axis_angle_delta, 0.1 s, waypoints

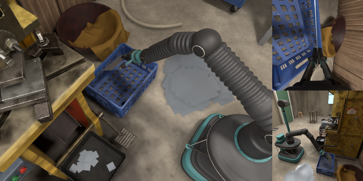R 848 -97 269, 70 -9 -71, 70 -9 71, 0. Camera 376 523 1332, 24 -40 -89, -81 -58 4

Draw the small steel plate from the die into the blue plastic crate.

position: 0.0 0.1 0.1; rotation: 0.70 -0.72 -0.01 0.2; gripper: 0.0
